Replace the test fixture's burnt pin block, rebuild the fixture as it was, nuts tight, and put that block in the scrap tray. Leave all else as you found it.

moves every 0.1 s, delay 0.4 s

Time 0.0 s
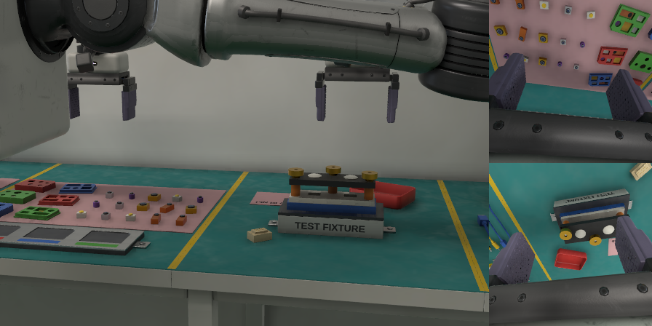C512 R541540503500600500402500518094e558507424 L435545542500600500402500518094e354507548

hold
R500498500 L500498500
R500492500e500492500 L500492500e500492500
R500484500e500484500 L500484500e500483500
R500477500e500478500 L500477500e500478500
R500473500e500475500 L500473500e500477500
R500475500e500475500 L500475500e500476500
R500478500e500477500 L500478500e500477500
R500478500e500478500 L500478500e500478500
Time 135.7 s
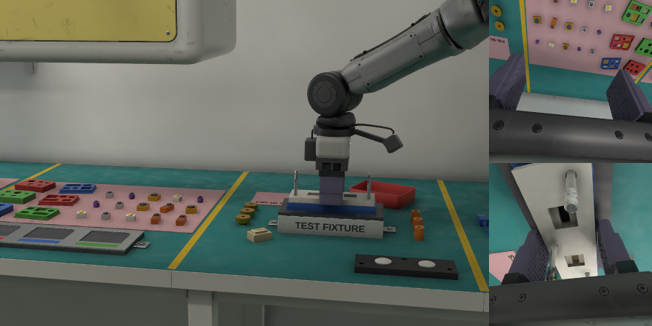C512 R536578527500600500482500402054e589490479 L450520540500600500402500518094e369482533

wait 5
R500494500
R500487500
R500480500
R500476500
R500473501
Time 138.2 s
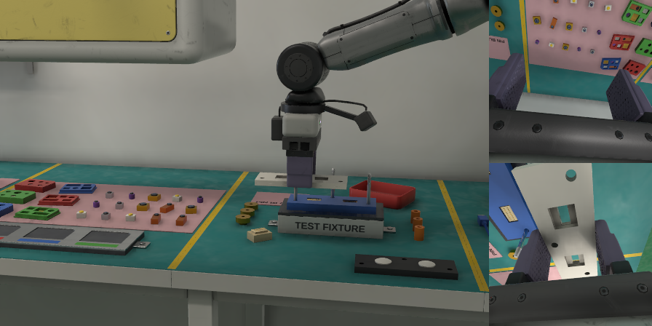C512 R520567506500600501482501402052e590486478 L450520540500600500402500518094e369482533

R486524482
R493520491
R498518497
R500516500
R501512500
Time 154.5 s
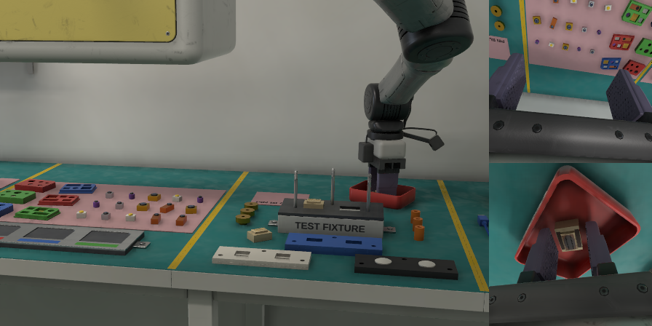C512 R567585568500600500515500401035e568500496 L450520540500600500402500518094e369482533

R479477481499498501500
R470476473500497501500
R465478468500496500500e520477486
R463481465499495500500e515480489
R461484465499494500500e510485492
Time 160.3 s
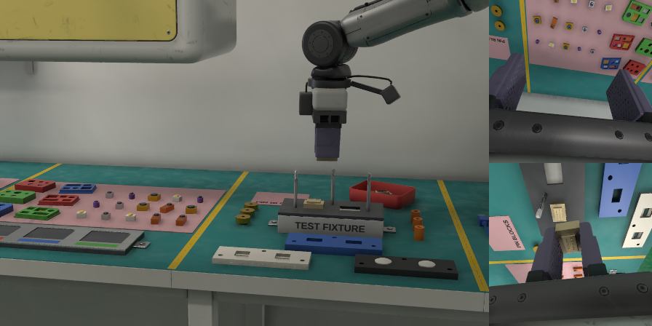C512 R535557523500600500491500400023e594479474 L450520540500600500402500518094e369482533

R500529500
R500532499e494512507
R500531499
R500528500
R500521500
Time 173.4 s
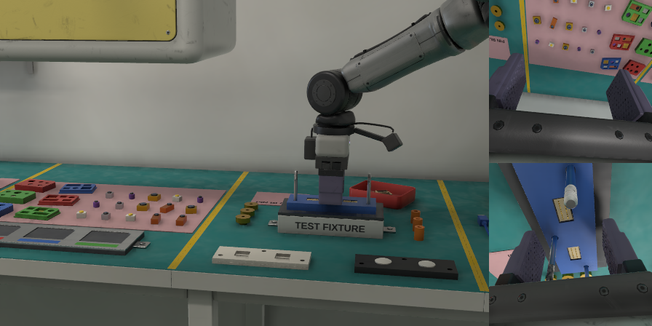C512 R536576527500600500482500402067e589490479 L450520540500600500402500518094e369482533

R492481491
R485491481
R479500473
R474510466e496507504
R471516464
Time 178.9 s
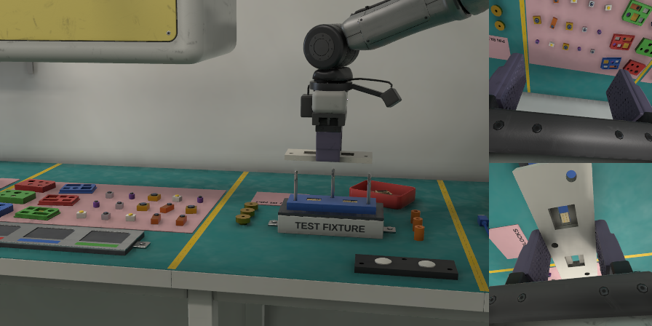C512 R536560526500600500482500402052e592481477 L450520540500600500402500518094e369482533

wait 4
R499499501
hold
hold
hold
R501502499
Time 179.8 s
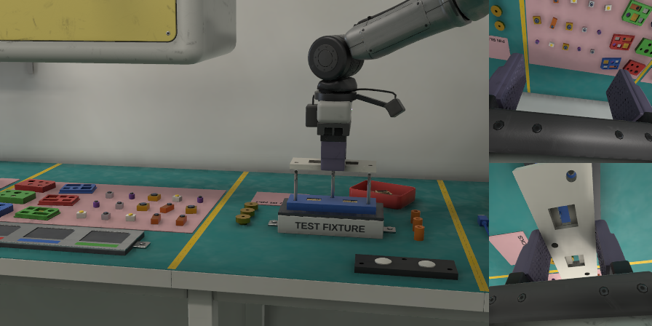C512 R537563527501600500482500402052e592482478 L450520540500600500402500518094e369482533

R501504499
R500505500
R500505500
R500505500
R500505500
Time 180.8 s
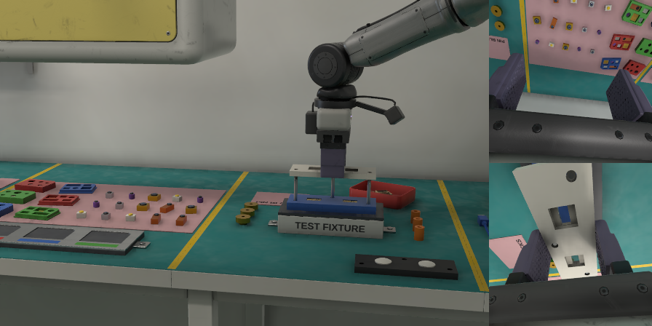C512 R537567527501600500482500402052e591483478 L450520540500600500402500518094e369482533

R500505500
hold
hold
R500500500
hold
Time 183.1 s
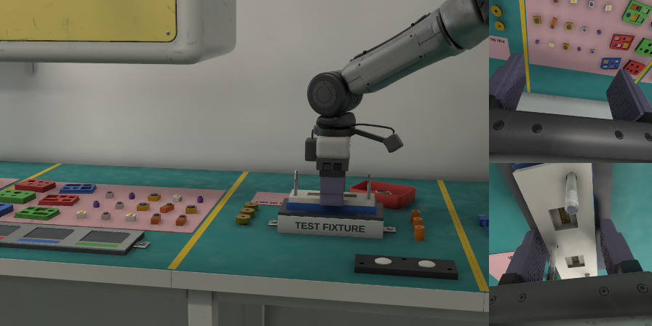C512 R537577527501600500482500402063e589489479 L450520540500600500402500518094e369482533

R511476502
R521484504500500500500
R534493506
R544502508
R547511509e508501486
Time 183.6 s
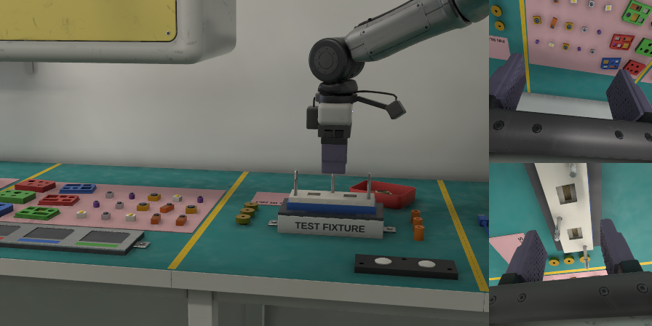C512 R537562527501600500482500402063e592481477 L450520540500600500402500518094e369482533

R545520509e505505490
R541528508e502510494
R537534506e499515498
R527537505e495516505
R518537504
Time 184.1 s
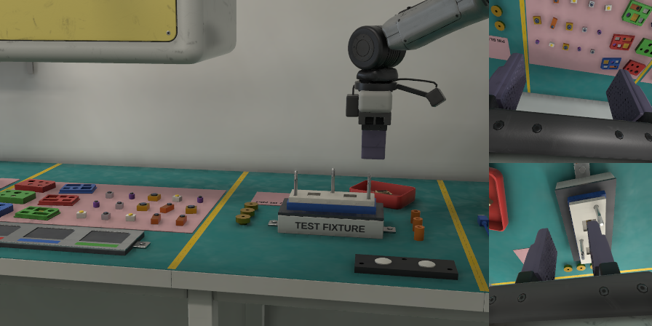C512 R559561531501600500482500402029e597480468 L450520540500600500402500518094e369482533

R509529502
R503519500
R500508500
hold
R500500500
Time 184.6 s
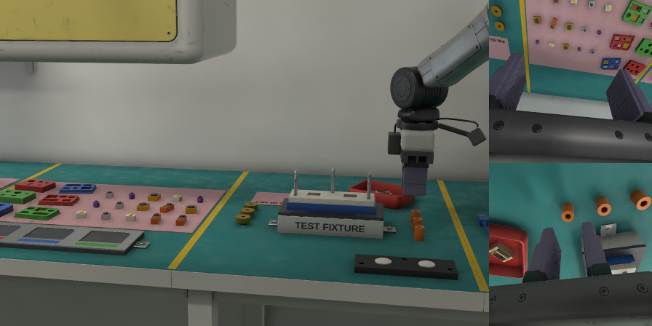C512 R574580534500600499482499402028e595488470 L450520540500600500402500518094e369482533

hold
hold
hold
R500504500
R500508500500500501500
R499511500
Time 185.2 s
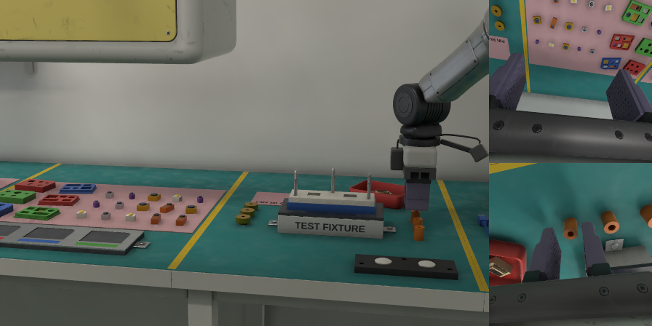C512 R575583534501600500482500402028e595490470 L450520540500600500402500518094e369482533

R500511500
R500508500
R500505500
hold
hold
R500500500500500500472
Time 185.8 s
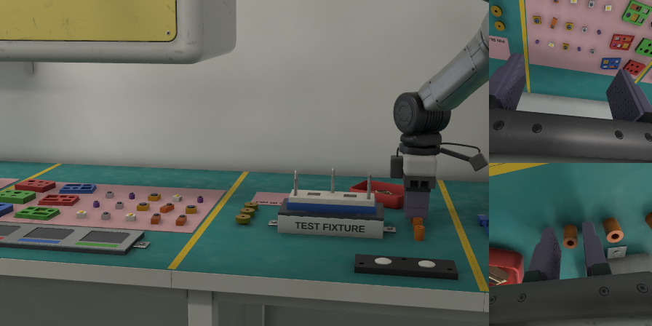C512 R575588534500600500482500402028e593493471 L450520540500600500402500518094e369482533

hold
hold
hold
hold
hold
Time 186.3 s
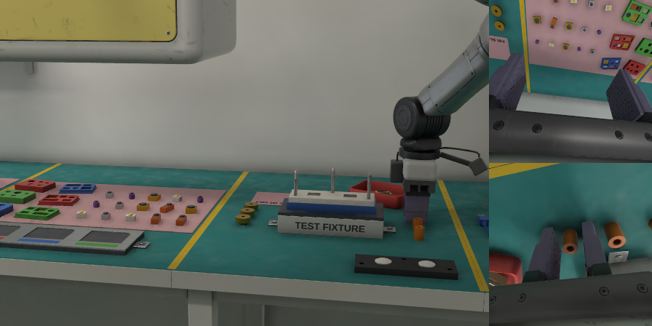C512 R575589534500600500482500402021e593493472 L450520540500600500402500518094e369482533

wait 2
R500494501
R500487501
R499481500
R496478499
R486476498e505483497
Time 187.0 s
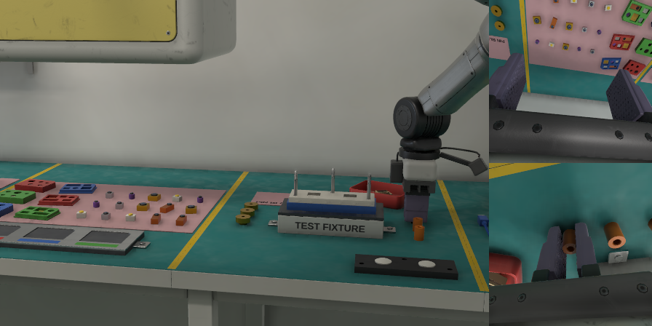C512 R575589534500600500482500402015e593493472 L450520540500600500402500518094e369482533

R475474497
R465473496
R459473494
R456474494
R455475494
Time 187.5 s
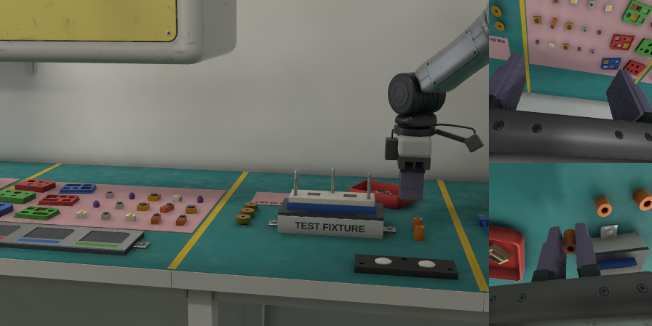C512 R570577533500600500482500402015e596487470 L450520540500600500402500518094e369482533

R454477494e491490516
R452480494
R452485494
R453490494
R461499495
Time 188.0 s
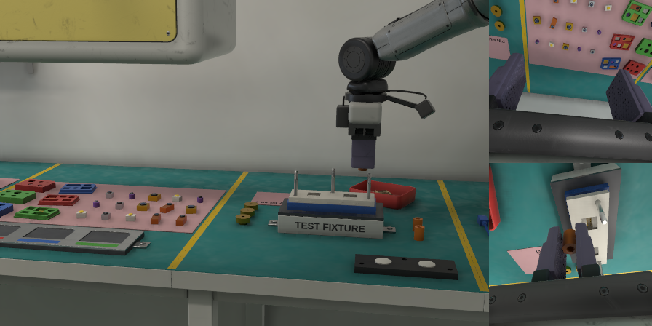C512 R547563530500600500482500402015e595481473 L450520540500600500402500518094e369482533

R471507496
R483512497
R492512499
R498508500
hold
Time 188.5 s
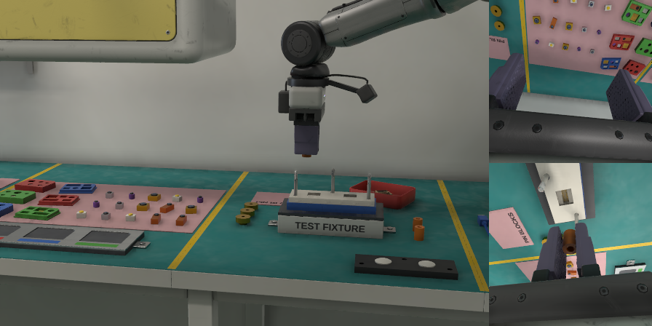C512 R524558527500600500482500402015e587480484 L450520540500600500402500518094e369482533

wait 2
R501501500
R501503500
R501504500
R500504500
R500505500e498500502
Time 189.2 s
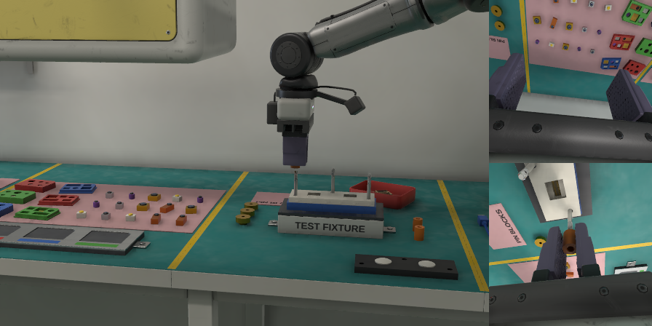C512 R520562527500600500482500402015e584484487 L450520540500600500402500518094e369482533

R500506500e499498502
R500505500e499501501
R500505499
R500505499
R500506500
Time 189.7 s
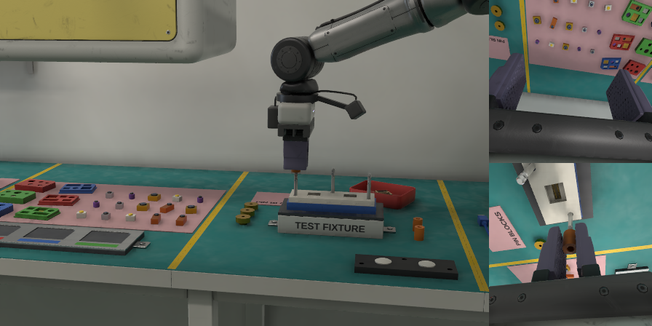C512 R521565527500600500482500402015e583484487 L450520540500600500402500518094e369482533

R500506500
R500505500
R500503500
hold
hold
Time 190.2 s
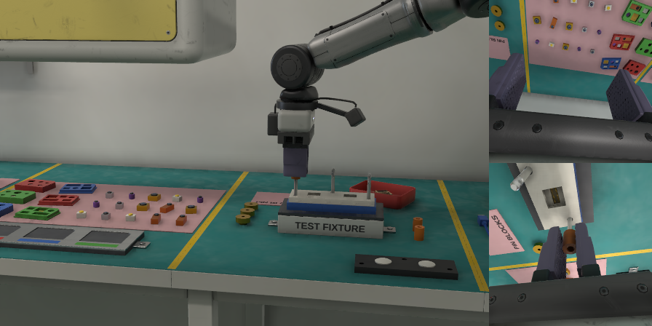C512 R521567527500600500482500402015e583486487 L450520540500600500402500518094e369482533

hold
R500504500
R500508500
R500511500
R500511500
R500509500
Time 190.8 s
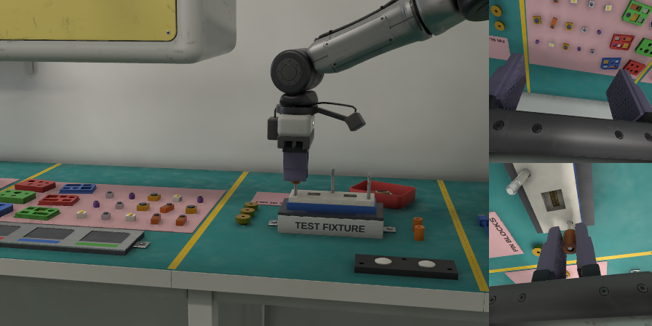C512 R521569527500600500482500402015e583487487 L450520540500600500402500518094e369482533

R500505500500500500513
R500502500
hold
hold
hold
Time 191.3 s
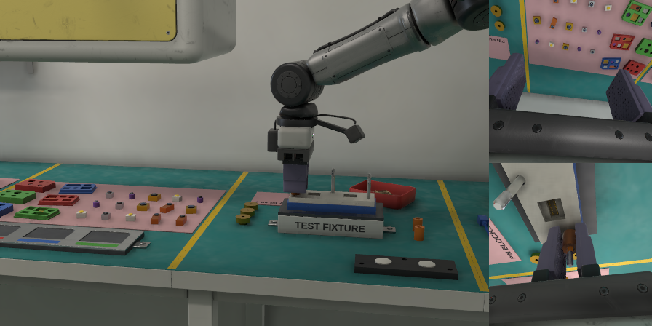C512 R521574527500600500482500402015e582490488 L450520540500600500402500518094e369482533

hold
hold
hold
R500494500
R500487500
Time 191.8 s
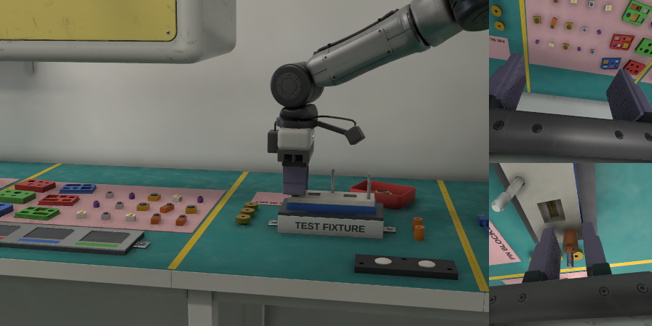C512 R521574527500600500482500402028e581490488 L450520540500600500402500518094e369482533

R500478501
R501472501
R505471500
R511473499e510482492
R522478498e516481485
R534483497
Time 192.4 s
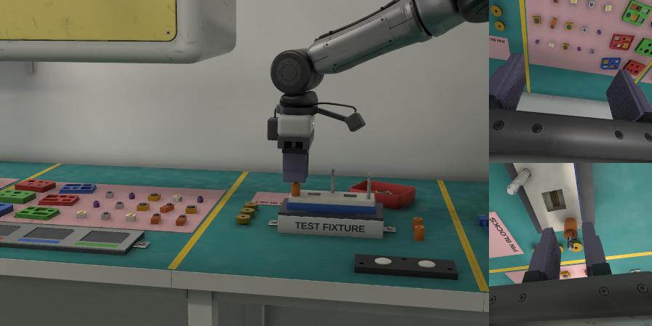C512 R520567527500600500482500402028e583487487 L450520540500600500402500518094e369482533

R543491496
R548498496
R549506497
R548512497
R547519496e511502478
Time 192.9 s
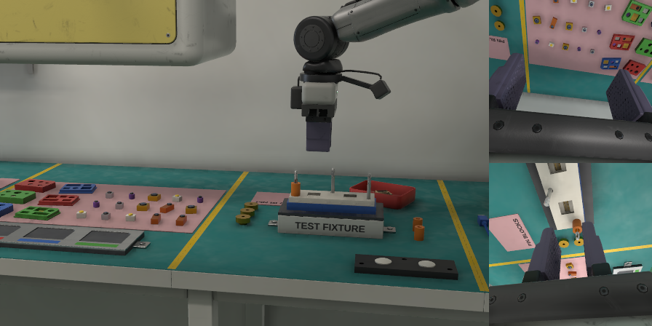C512 R532555526500600500482500402028e590478480 L450520540500600500402500518094e369482533

R544525496
R539530498501500499500
R533536498
R523538498
R515537499
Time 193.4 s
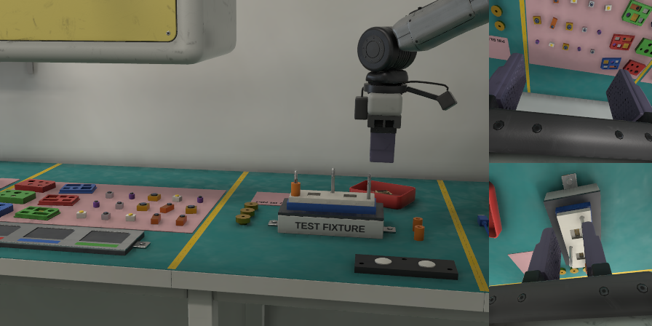C512 R561563524499600499482499402028e600479463 L450520540500600500402500518094e369482533

R507528500
R502518500
R501508500
hold
hold
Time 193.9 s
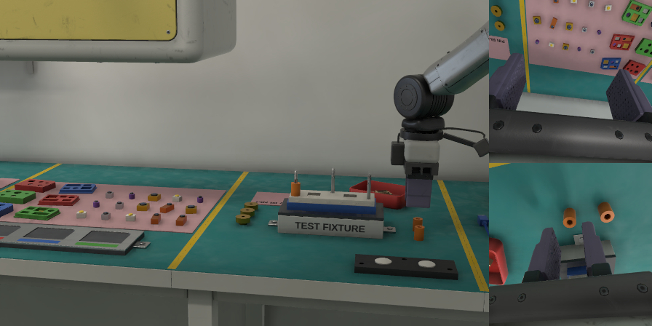C512 R573580523500600500482500402028e600486462 L450520540500600500402500518094e369482533

hold
R500504500
R500508500e498501504
R500510500
R500509501
R500508500
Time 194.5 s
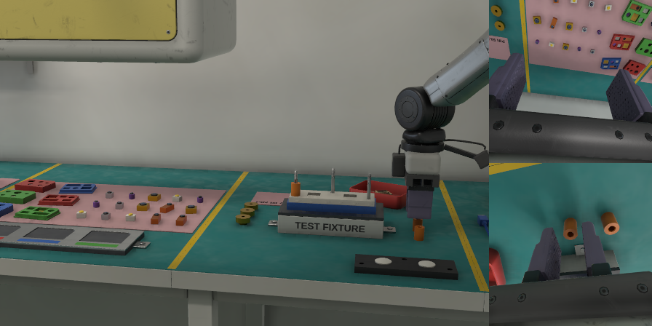C512 R573584523500600500482500402028e599488463 L450520540500600500402500518094e369482533

R500505500
hold
hold
R500500500500500500472
hold
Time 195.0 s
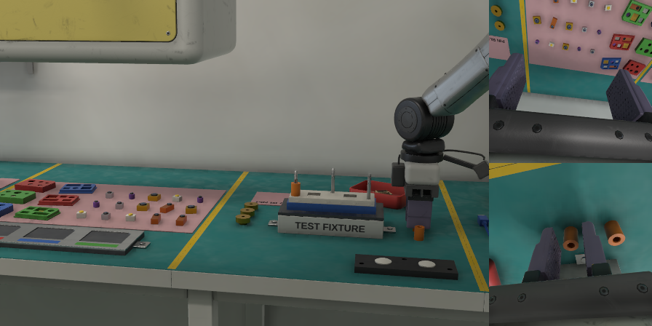C512 R573589523500600500482500402028e598490465 L450520540500600500402500518094e369482533

hold
hold
hold
hold
hold
hold
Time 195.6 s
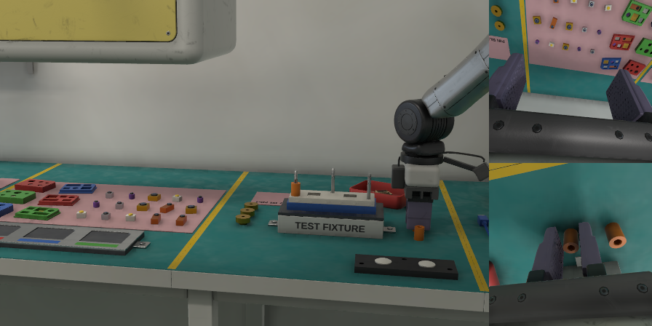C512 R573589523500600500482500402017e597490465 L450520540500600500402500518094e369482533

R500493500
R499485500
R499473500
R496464501
R487458503e505480496
R476457506e502479502
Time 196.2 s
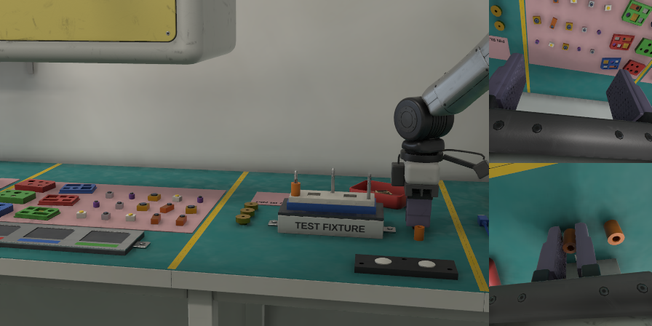C512 R573587523500600500482500402015e598490464 L450520540500600500402500518094e369482533

R466460509
R459468510
R453476511
R451484511
R456496510e482499530
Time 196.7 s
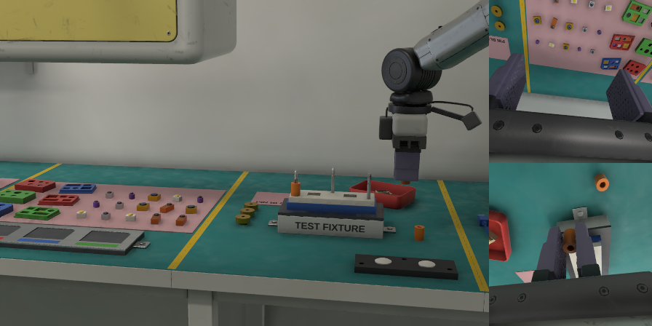C512 R565566525501600501482501402015e601481462 L450520540500600500402500518094e369482533

R465507508
R479513504
R491513501
R498508500
hold
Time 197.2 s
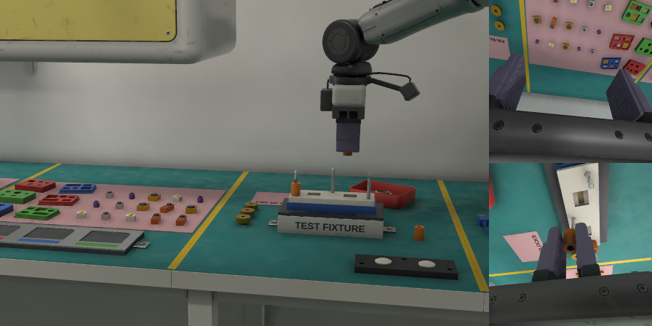C512 R539558531501600500482500402015e592478478 L450520540500600500402500518094e369482533

R500500501
hold
R500500500
R500502500
R500503500
R500504500
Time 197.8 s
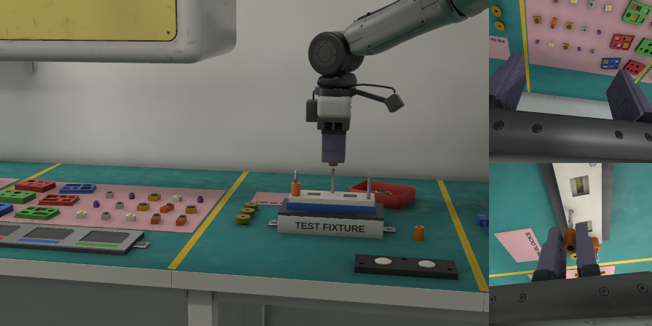C512 R537562531500600500482500402015e590481480 L450520540500600500402500518094e369482533

R500504500
R500505500
R500506500
R500506500
R500505500
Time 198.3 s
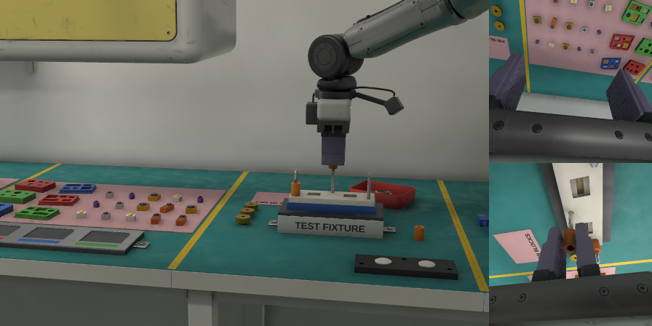C512 R537563531500600500482500402015e590481480 L450520540500600500402500518094e369482533

R500505500
R500506500
R500506500
R500506500
R500507500
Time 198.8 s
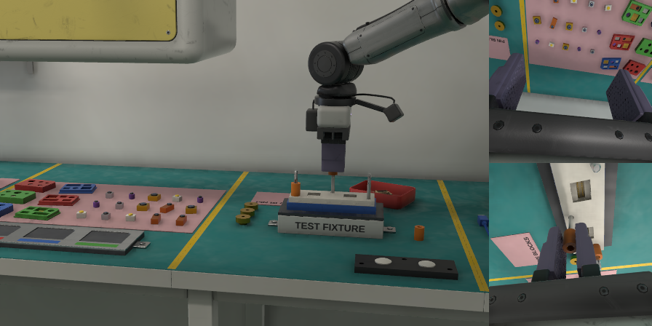C512 R537566531500600500482500402015e589483480 L450520540500600500402500518094e369482533

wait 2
R500502499
R500498499
R500495499
R500493500
R500498501
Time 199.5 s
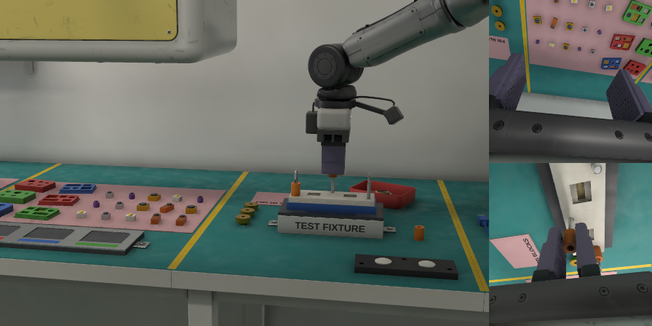C512 R537567531500600500482500402015e589484480 L450520540500600500402500518094e369482533

R500503501
R500506500
R500506499
R500505500
R500505500
